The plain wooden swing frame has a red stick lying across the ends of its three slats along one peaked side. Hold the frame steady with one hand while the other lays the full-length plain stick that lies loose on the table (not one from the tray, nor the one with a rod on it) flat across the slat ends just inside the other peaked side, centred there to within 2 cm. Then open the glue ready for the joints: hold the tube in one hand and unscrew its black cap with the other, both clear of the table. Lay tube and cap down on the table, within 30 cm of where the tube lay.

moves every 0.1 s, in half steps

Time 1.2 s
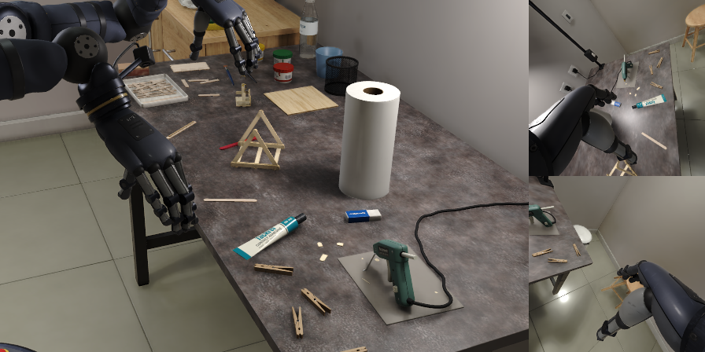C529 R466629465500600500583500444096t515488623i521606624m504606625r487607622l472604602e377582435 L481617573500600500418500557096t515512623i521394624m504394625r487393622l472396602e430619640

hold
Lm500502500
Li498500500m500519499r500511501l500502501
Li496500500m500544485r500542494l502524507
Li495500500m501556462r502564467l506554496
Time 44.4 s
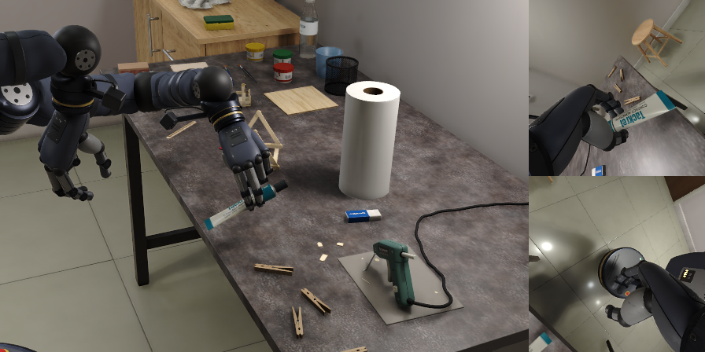C529 R435643505531585542434552445028t515525624i523568625m506568625r490540566l479539560e370585457 L497672542531595495473514595027t515476624i524434625m506434625r490458556l478459551e439657631

L443472479503554462500
L443472482502554460500
L443472482500554462500
L441478481502554463500
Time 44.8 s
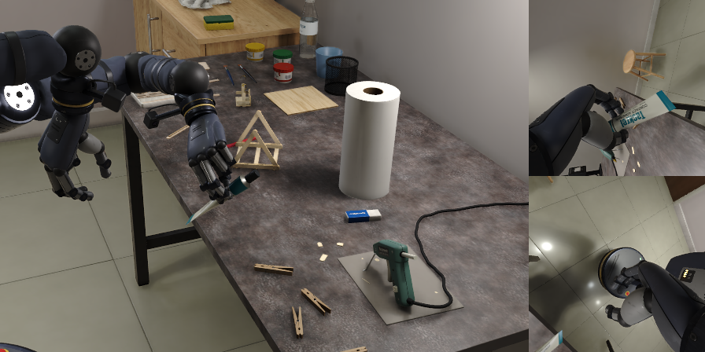C529 R435643505531585542434552445028t515525624i523568625m506568625r490540566l479539560e370585457 L484664536555580476523512596027t515476624i524434625m506434625r490457556l478459551e433648638

L440486479503554462500
L437498476503554462500
L433508475503554462500
L431516477500556462500
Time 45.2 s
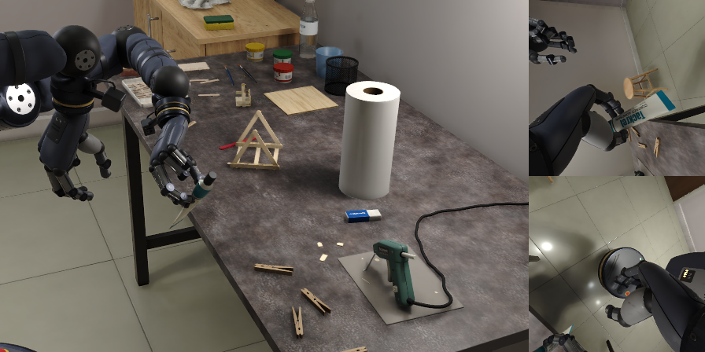C529 R435643505531585542434552445028t515525624i523568625m506568625r490540566l479539560e370585457 L470664530562564454562497579027t515476624i524434625m506434625r490457556l478459551e428635643

L431518477500556462500
L433518475502554460500
L433518472503554462500
L434518474503552462500
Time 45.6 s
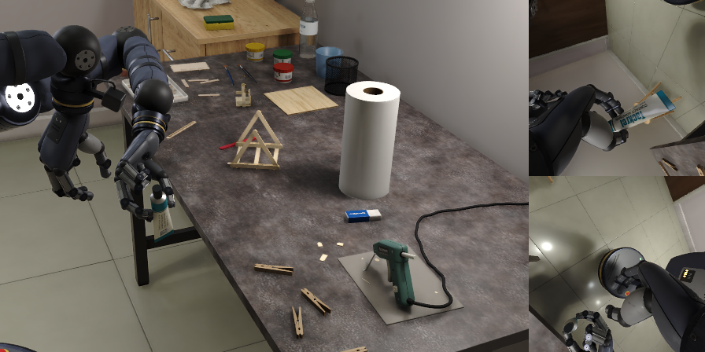C529 R435643505531585542434552445028t515525624i523568625m506568625r490540566l479539560e370585457 L456667525556549433582478552027t515476624i524434625m506434625r490457556l478459551e428636643

L440516476502550463500
L450512480502542472500
L466508487502528480500
L481504494502516489500
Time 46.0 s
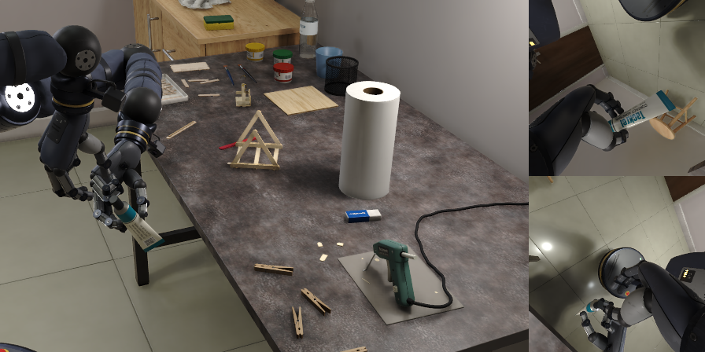C529 R435643505531585542434552445028t515525624i523568625m506568625r490540566l479539560e370585457 L444670520542538418587457524027t515476624i524434625m506434625r490457556l478459551e431645640

hold
L499500499
Lt502491499m500504499
hold
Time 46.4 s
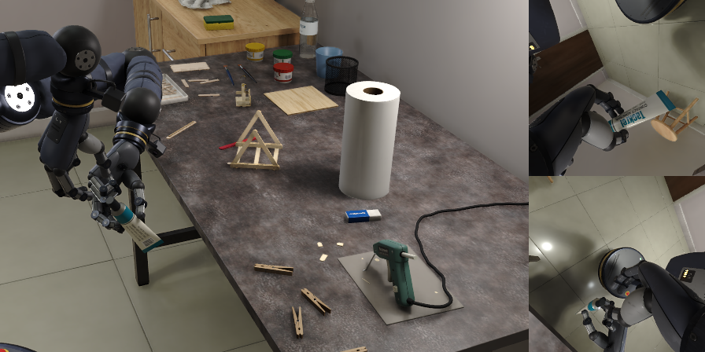C529 R435643505531585542434552445028t515525624i523568625m506568625r490540566l479539560e370585457 L444670519541538417587456523027t515476624i524434625m506434625r490457556l478459551e432647640

R500504503
R503510506e500496508
R506518511499500499500e502494516
R508526518497500497500e504494523
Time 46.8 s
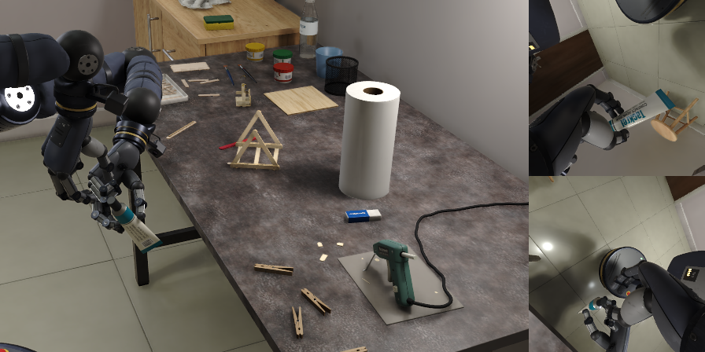C529 R436646506532585542435552445028t515525624i523568625m506568625r490540566l479539560e371585459 L444670519541538417587456523027t516476625i524434625m506434625r490457556l478459551e432646640

R508532521496500496500e505496527
R511532521e508500527 Lt500491498
R509528517499500499500e509502522
R507524513
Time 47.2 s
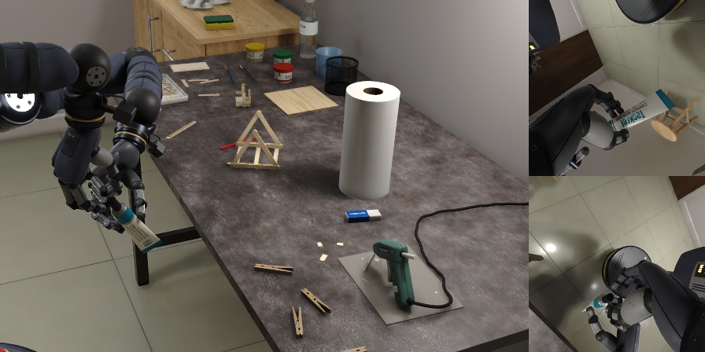C529 R438652510533585540436552444028t515525624i523568625m506568625r490540566l479539560e373585465 L444670519541538417587456523027t516476625i524434625m506434625r490457556l478459551e432647640

R506518508
R504512504
R503504503
hold
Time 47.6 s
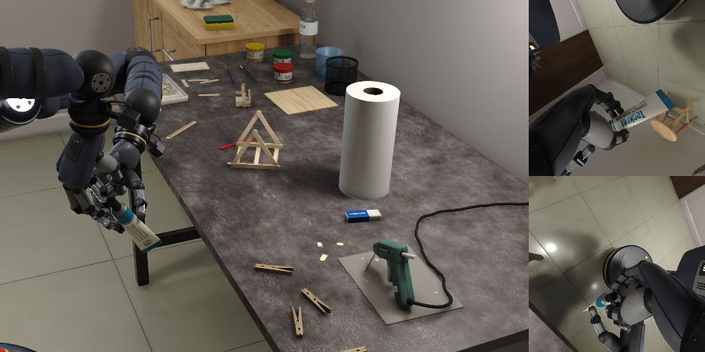C529 R439655511533585540436552444028t515525624i523568625m506568625r490540566l479539560e374586466 L444670519541538417587456523027t516476625i524434625m506434625r490457556l478459551e432647640

hold
Rm500499500
Rt500504500i500496500m500495500
hold
Ri500496500m500495500
Rt500503500i500496500m500495500
